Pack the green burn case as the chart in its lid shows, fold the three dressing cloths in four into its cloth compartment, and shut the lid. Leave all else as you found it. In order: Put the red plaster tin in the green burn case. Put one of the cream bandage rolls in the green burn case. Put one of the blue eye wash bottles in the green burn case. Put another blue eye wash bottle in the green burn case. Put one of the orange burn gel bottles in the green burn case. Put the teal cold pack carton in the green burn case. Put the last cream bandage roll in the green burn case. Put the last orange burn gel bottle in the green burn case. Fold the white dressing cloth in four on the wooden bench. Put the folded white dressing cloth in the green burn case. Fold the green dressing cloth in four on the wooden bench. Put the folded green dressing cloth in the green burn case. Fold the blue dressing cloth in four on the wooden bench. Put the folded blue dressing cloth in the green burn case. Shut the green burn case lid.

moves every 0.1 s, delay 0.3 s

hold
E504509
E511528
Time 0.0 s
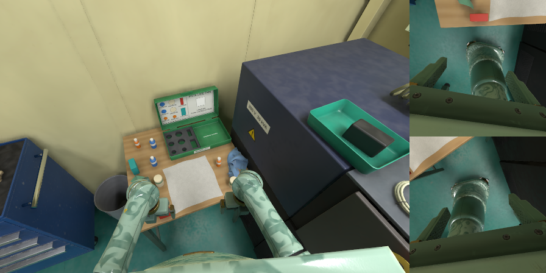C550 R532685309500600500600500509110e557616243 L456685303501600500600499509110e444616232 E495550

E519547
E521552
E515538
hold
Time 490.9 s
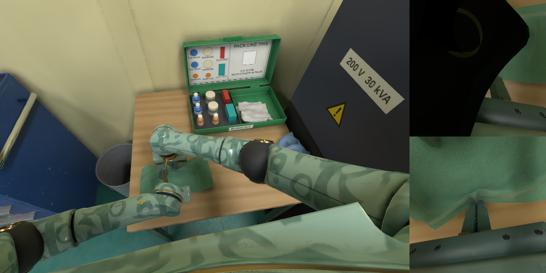C556 R470672329499600507401500487002e529589294 L474670302496593537599500512040e411601254 E489556

R501492500494500499500
R500492500494500499500
R500494500495500499500
R500496499496500500500
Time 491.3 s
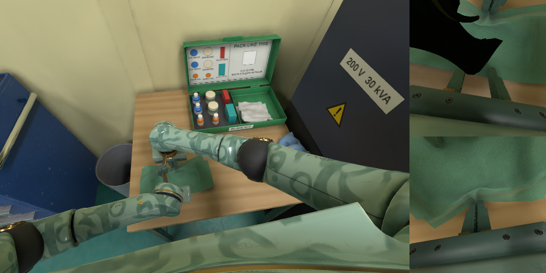C556 R470670329499600502401500487002e528588295 L474670302496593537599500512040e411601254 E489556

R500497499
hold
hold
hold
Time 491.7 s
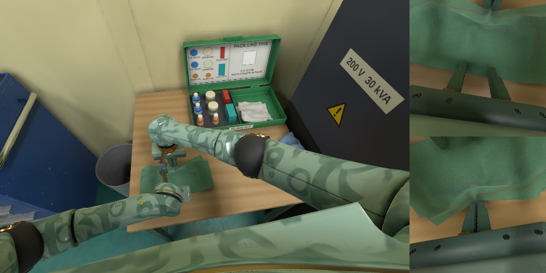C556 R470668328500600494401500487002e526586296 L474670302496593537599500512040e411601254 E489556

hold
R500500499
R500501497
R501502496501500500500
R501502496502500500500
R501503496502500500500
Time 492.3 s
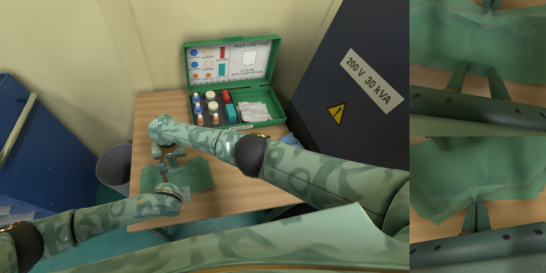C556 R470667328500600494401499487002e526586296 L474670302496593537599500512040e411601254 E489556

R501504496
R500504497501500500500
R500505499
R500506500
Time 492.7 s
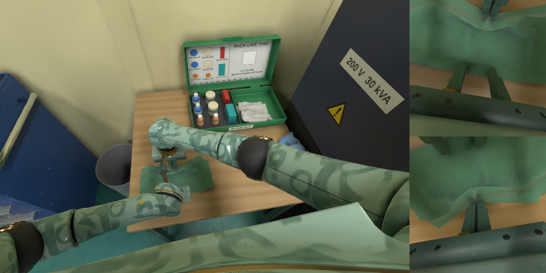C556 R470668326500600496401500487002e528588295 L474670302496593537599500512040e411601254 E489556

R501505500
R500504499
R500503500
R500502500
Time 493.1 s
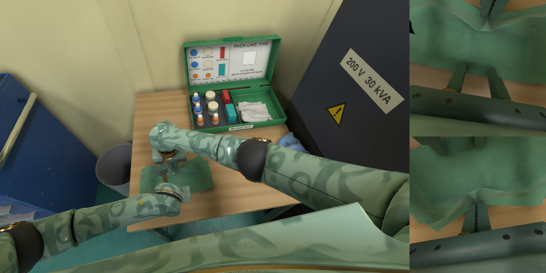C556 R470671326500600497401500487002e528588294 L474670302496593537599500512040e411601254 E489556

R500501500
hold
hold
hold
R500500500500500500504
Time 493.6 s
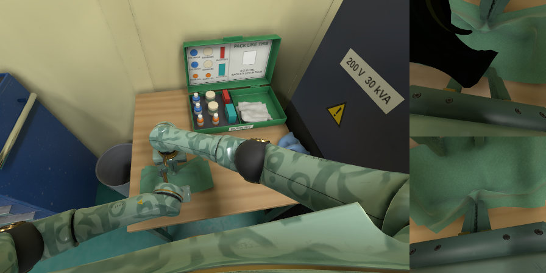C556 R470672326500600497401500487002e527588294 L474670302496593537599500512040e411601254 E489556

R500501500
R500501500500500500506
hold
R500501500500500500506
hold
R500501500500500500506
hold
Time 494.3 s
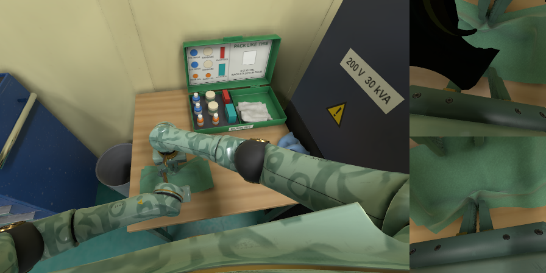C556 R470672326500600497401500487007e527588294 L474670302496593537599500512040e411601254 E489556

R500501500500500500505
hold
R500501500500500500506
hold
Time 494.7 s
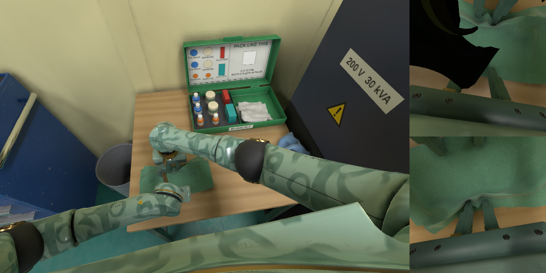C556 R470672326500600497401500487019e526588294 L474670302496593537599500512040e411601254 E489556

R500501500500501500505
hold
R501501500500500500506
hold
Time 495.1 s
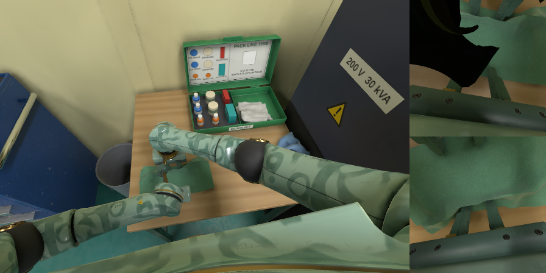C556 R470672326500600497401500487029e526588294 L474670302496593537599500512040e411601254 E489556

hold
hold
hold
hold
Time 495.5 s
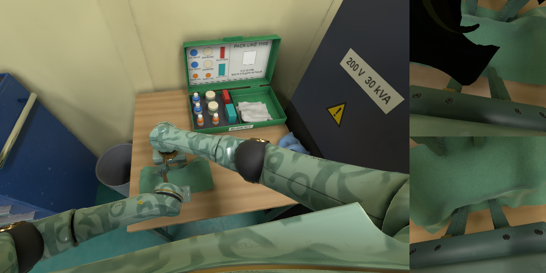C556 R470672326500600497401500487040e527588294 L474670302496593537599500512040e411601254 E489556

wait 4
R500501500499500500500
R500502500498500500500
R500502500498500499500
R501502500498500499500
hold
R501502500499500500500
hold
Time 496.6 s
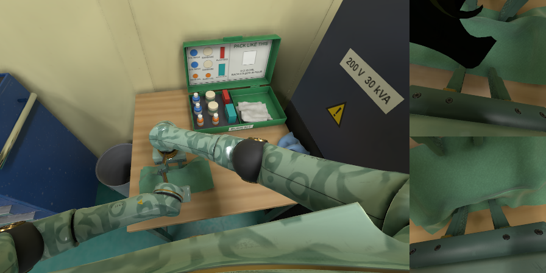C556 R470672326501600495401500487040e525587294 L474670302496593537599500512040e411601254 E489556

hold
R501502500500500500496 L500502500500500500496
hold
L500502500500500500497
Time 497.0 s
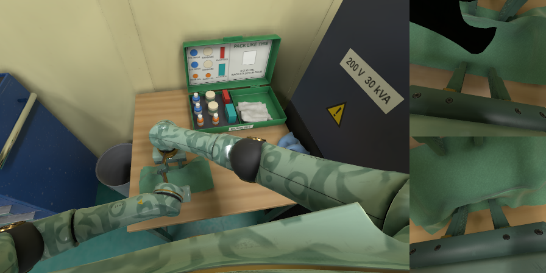C556 R470672326501600493401500487040e524586294 L474670302496593537599500512040e411601254 E489556

hold
hold
hold
hold
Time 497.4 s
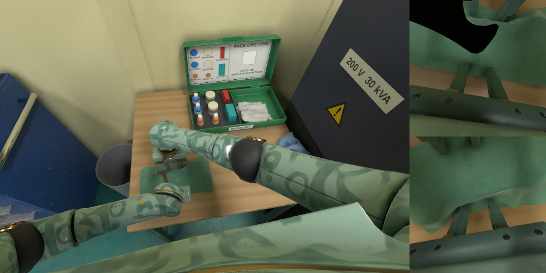C556 R470672326500600493401500487036e524587294 L474670302496593538599500512034e411601254 E489556

hold
L500502500499500500503
hold
L500502500500500500497
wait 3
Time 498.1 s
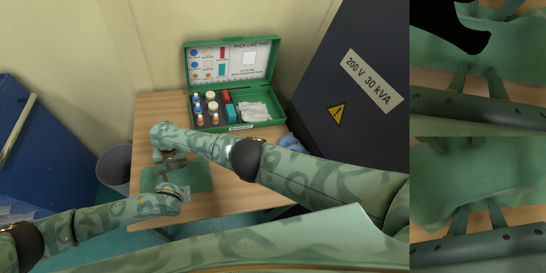C556 R470672326500600493401500487036e524587294 L474670302496593537599500512034e412601254 E489556

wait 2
L500502500499500500503
hold
L499502500500500500497
Le499498503
hold
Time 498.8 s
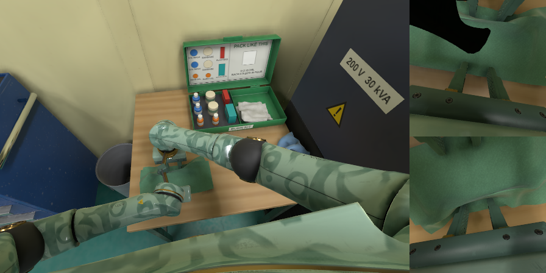C556 R470672326500600493401500487036e524587294 L474670302496593537599500512037e412601254 E489556

hold
hold
hold
L500502500500500500503
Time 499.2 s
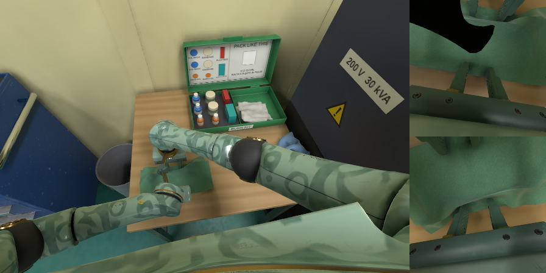C556 R470672326500600493401500487036e524587294 L474670302496593537599500512034e411600255 E489556

hold
L500502500499500500497
hold
L500502500500500500500
L500502500500500500509
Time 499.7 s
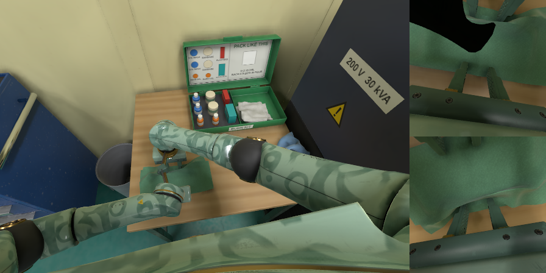C556 R470672326500600493401500487036e524587294 L474670302496593538599500512037e411600255 E489556

hold
L499502500
hold
hold
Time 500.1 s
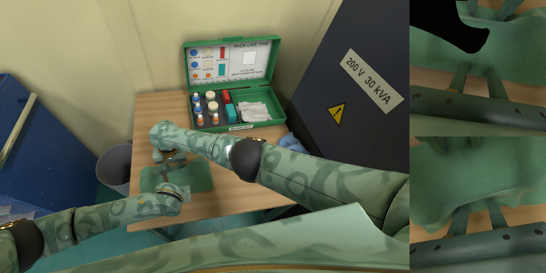C556 R470672326500600493401500487036e524587294 L474670302496593537599500512035e411600255 E489556

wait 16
R501502500500500500496 L499502500500500500496
hold
R500502500500500500497
L500502500
hold
hold
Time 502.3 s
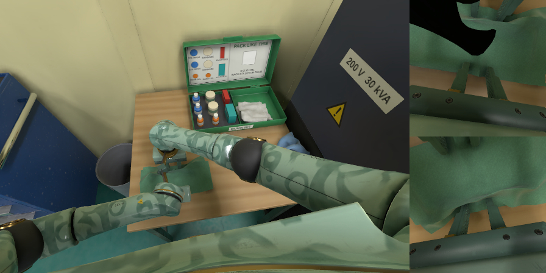C556 R470672326500600494401500487032e524587294 L474670302496593537599500512032e411600255 E489556

hold
hold
R501502499500500500503
hold
R501502500500500500497
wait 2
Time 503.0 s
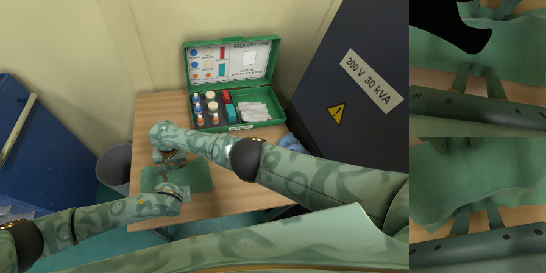C556 R470672326500600494401500487032e524587294 L474670302496593537599500512032e411600255 E489556

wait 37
R501502500500500500497 L500502500500500500496
hold
L500502500500500500497
hold
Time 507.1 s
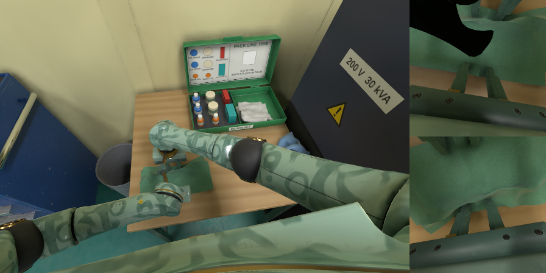C556 R470672326500600494401500487030e524587294 L474670302496593537599500512032e411600255 E489556

R500502499500500500496 L500502500500500500497
hold
R501502500499500500497 L500502500499500500497
hold
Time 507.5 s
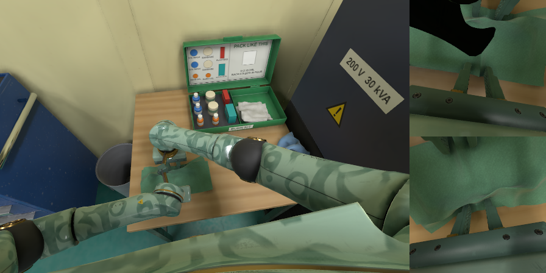C556 R470672326500600494401500487023e524587294 L474670302496593538599500512023e411600255 E489556

hold
hold
R501502500500501500497 L499502500500500500497
hold
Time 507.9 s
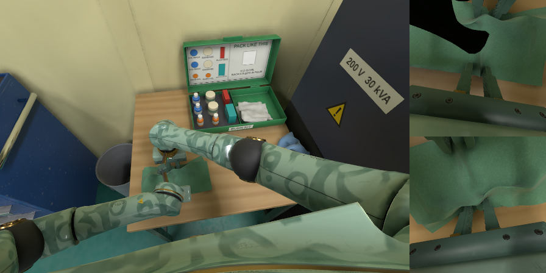C556 R470672326500600493401499487021e524586294 L474670302496593537599500512021e411600255 E489556

R500502499500500500496 L499502500500500500496
hold
hold
hold
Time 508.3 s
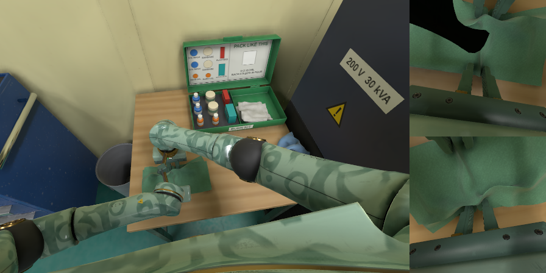C556 R470672326500600493401499488018e524587294 L474670302496593537599500512018e411600255 E489556

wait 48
R501501500500500500497 L500501500500500500497
hold
R501501500500500500497 L500500500
L500500500500500500497
R500501499500500500497
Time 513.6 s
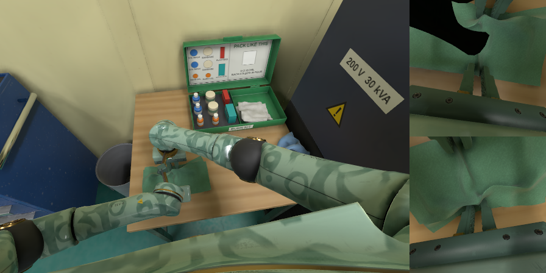C556 R470672326500600493401500487011e524587294 L474670302496593537599500512013e411600255 E489556

L500500500500500500497
hold
hold
hold
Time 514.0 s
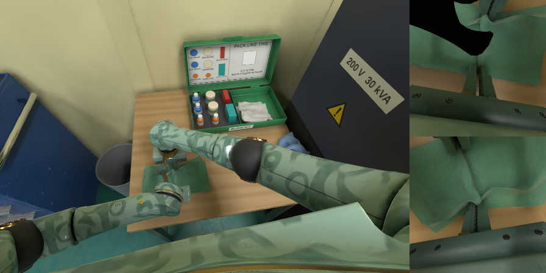C556 R470672326500600493401500487002e525587294 L474670302496593537599500512007e411600255 E489556

R500499500 L500499499
R500497500 L500497499500500500508
R501494500 L500494500
R501491500 L500491500
R501488500 L500488500
R500486500 L499487500
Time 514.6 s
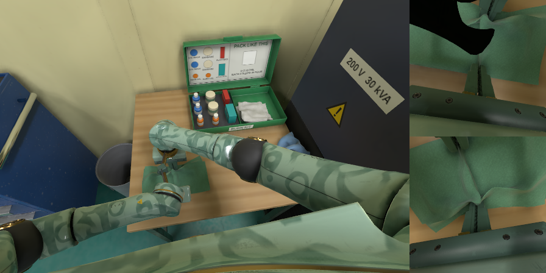C556 R470671326500600493401500487002e526587294 L474669302496593537599500512004e411600255 E489556

R501486500 L500486500
R501486500 L500486500
R501486500 L500487499
R501486500 L499486500
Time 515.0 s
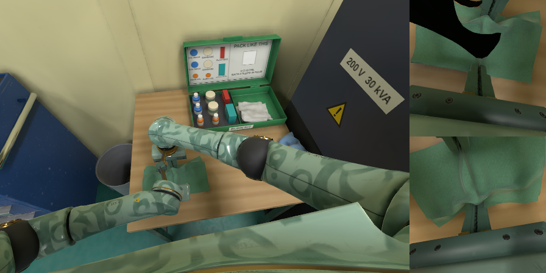C556 R470667326500600493401499487002e529588295 L474665302496593537599499512004e410599255 E489556

R501485500 L499485500e497496504
R501485500 L500484500
R501483500 L501483500
R501482500500501499500 L501482501500501500500
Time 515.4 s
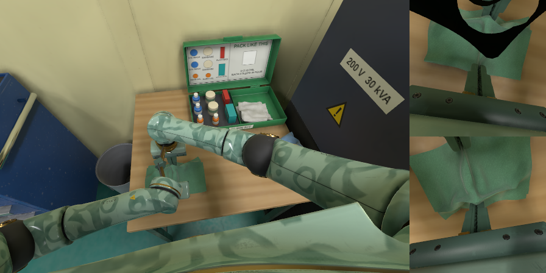C556 R470661326500600493401499488002e532588297 L473659302496593537599500512004e409599255 E489556

R502481500 L501481501
R502480501500501500500 L501480501500501500500
R502479501500501500500e507493509 L501479501
R502479501500501500500e506493509 L501479501500501500500
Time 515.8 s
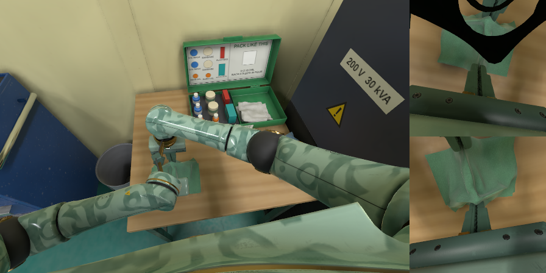C556 R471654326500600493401500488002e534587299 L473652302496593537599500511004e408598256 E489556

R503479501 L501480501
R502479501500501500500 L500480501500501500500
R502479501500502500500 L501479501e500494508
R502480501 L501480501500501501500
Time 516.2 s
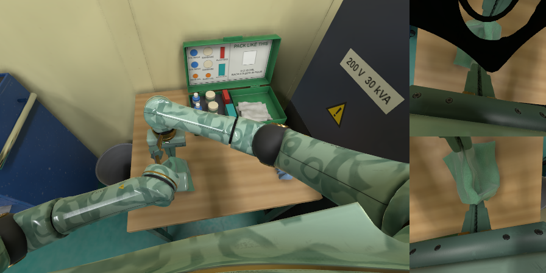C556 R471646327500600494401500490002e537585302 L474644302497593537600499510004e407597257 E489556

R501482501 L501482501500501501500
R501485500499501499500 L501485501500501500500
R501489500 L500489500
R501492500 L500493499
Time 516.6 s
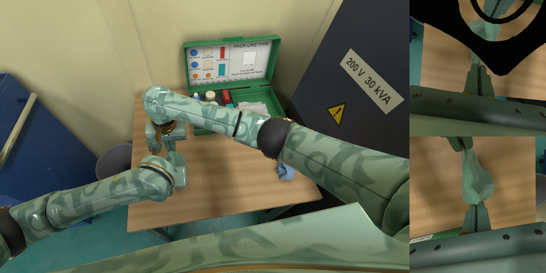C556 R472637327500600494400499492002e539583305 L474635303497593537600500508004e407595260 E489556

L500496500
hold
hold
hold
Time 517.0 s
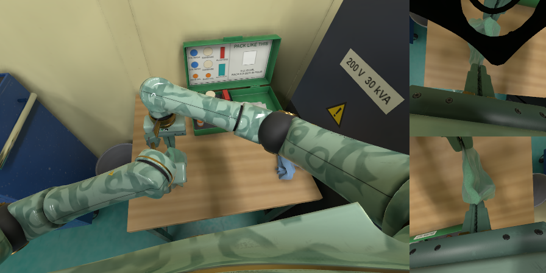C556 R473632328501600493400500492002e540580306 L474631303498593538600499507004e407594262 E489556

hold
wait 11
R501499501501501501500 L500499501500502500500
R503498502501503501500 L501499503500503501500
R505497505501505501500 L501498505500505502500
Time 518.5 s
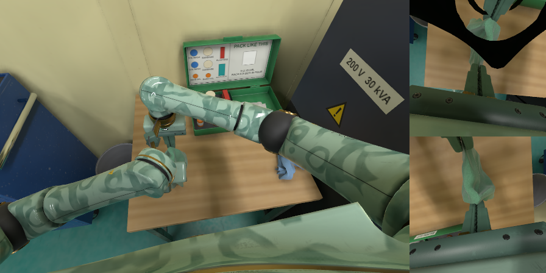C556 R473632327501600493400500492002e540580306 L474630303498593537600500507004e407594262 E489556

R507497507501507502500 L502497508501507502500
R508496508501508503500 L502497510501508502500
R510496509501509503500 L502497511502509503500
R511496511501510503500 L502496512502510503500
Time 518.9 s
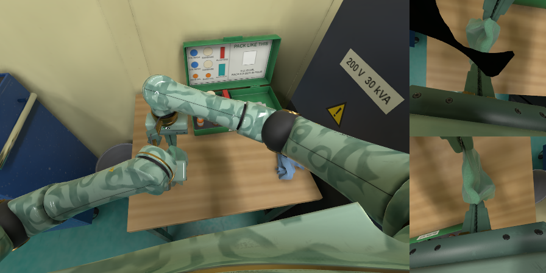C556 R474631329499600494400499498002e541580307 L474630305498593538600501502004e407593263 E489556

R511496511501511503500 L502496513501511503500
R510495510501510503500 L502496513501511503500
R510495510501510503500 L502496512502510503500
R510495510501510504500 L502496512502510503500
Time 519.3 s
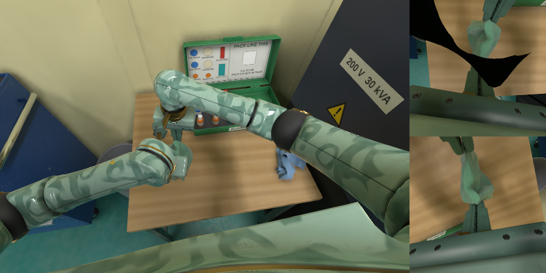C556 R479629334493600497401494513002e548581308 L475628311500592540599506486004e407590267 E489556

R511495510502511504500 L502496512502510503500
R511495511502511503500 L503496512501510503500
R510496511501510503500 L503496512501510503500
R510496510501510503500 L502496513502511503500
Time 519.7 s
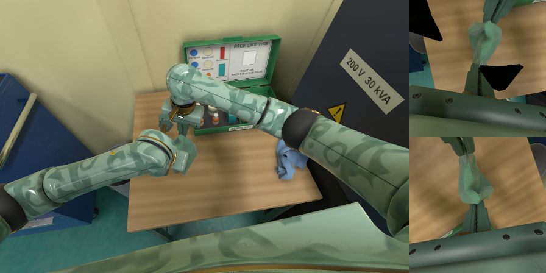C556 R482628338488599499404489526002e553581308 L476627315502591542596510474004e407588269 E489556

R510496509502510503500 L502496513502511503500
R511496509502511503500 L502496513502511503500
R510496509502511502500 L503496513502511503500
R510496509503512502500 L503496515503511502500
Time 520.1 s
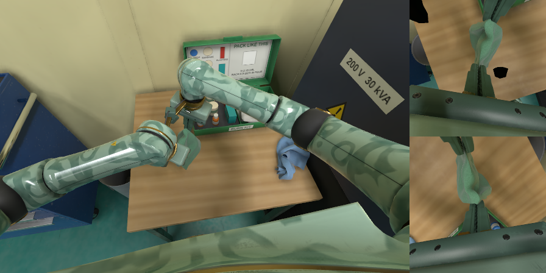C556 R487626343484599504410484541002e560581308 L477626321504590543589516458004e407585272 E489556

R509496509504512502500e509504496 L504496515503511502500
R510497508504512502500 L503496515503512502500
R510497507504512501500 L503496515503512502500
R510496508504512501500 L503497515503512502500
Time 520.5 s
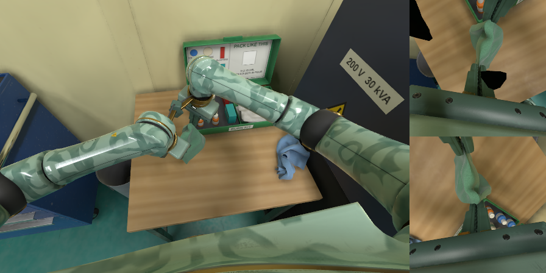C556 R491624346482598510418479553002e563582308 L478625327508589545582520446004e407583274 E489556

R510496508504512502500 L504496515504511502500
R510497508504512502500 L504496515504512502500
R511497508504512501500 L504496514503512503500
R511497508504512501500 L503496515503512503500
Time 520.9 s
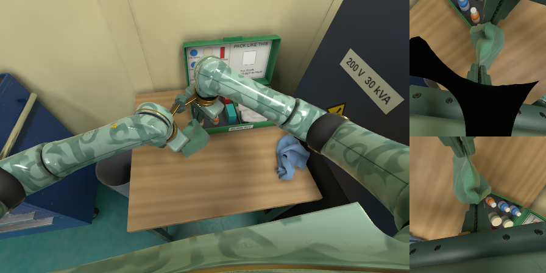C556 R496623350482596520430474567002e568583307 L480623334513587547569526433004e407579277 E489556

R510496508504512502500 L503496515503511502500
R510496508504512502500 L504497515503511502500
R510496508504512501500 L504496514503512502500
R509497507503511501500 L503497512503511502500
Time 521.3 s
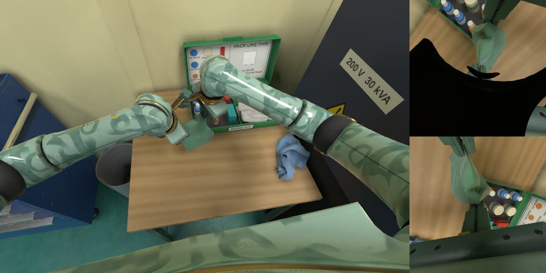C556 R499622353484595527442469575002e570583306 L481622340517586548557531424004e407577279 E489556

R508497505503509501500 L502497511503509502500
R506498504502507501500 L502497508502506501500
R504499503501504501500 L502498504501504501500
R502499501501502500500
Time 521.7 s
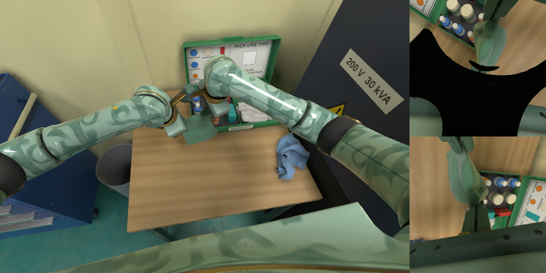C556 R504621356488593535457464582002e573584305 L482621346523584549543536417004e408575281 E489556

L500500500
hold
hold
hold
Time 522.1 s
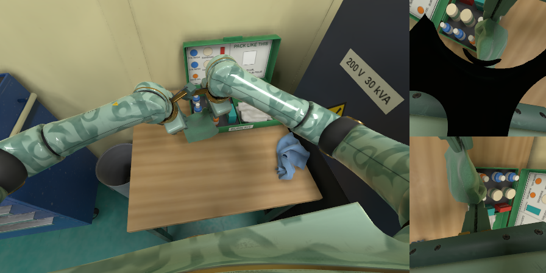C556 R505620357489592537460462584002e573584305 L483620347524584548539537416004e408574281 E489556

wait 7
L500499500
R500499500e500504501 L500498500e498501502
Re500508503 Le497504504
R500499500e500511506 Le496507505
Re501511507 Le496509506
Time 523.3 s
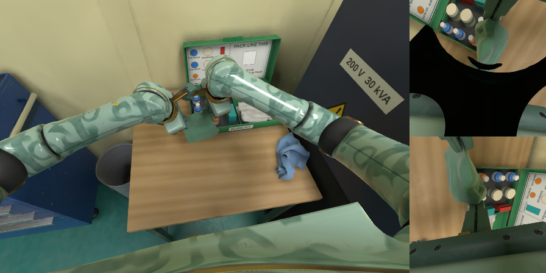C556 R505620357489592537460462584002e573584305 L483620347524584548539537416004e409574282 E489556

Re501512509 Le496510507
Re500512509 Le496511508
Re500512510 Le496511508
Re500511509 Le497510507
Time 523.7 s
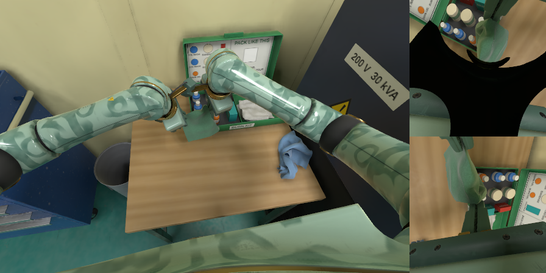C556 R505615356489592537460462584002e574582306 L483615346524584549539537416004e408571282 E489556

Re500510508 Le497509507
R500500499e500507507 L500500500e498507505
Re501506505 Le498506504
hold
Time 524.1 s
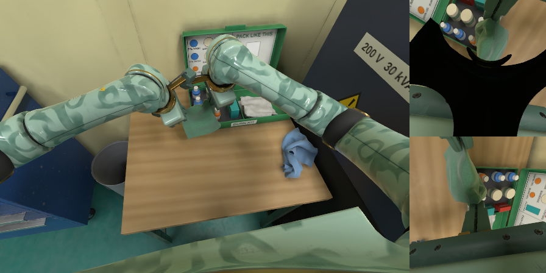C556 R505607354489592537460462584002e574579307 L484607344524584549539537416004e407568283 E489556

hold
hold
hold
hold
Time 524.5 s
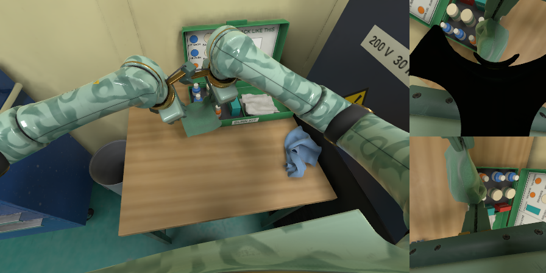C556 R506602353489592536460462584002e574577308 L484602343524584548539537416004e406565284 E489556

hold
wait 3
Re494510495
Re484523488
Re476530482
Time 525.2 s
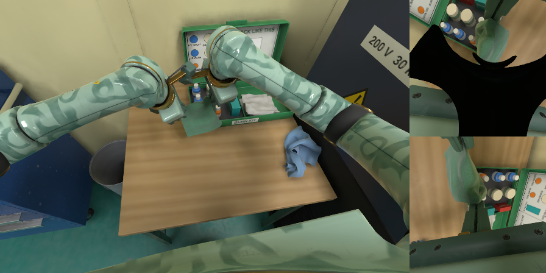C556 R506603353489592536460462584002e574577308 L484603343524584548539537416004e406566284 E489556

R500499500e471530479
Re467528478
R500500500e465526477
R500500500501501500500e462522476
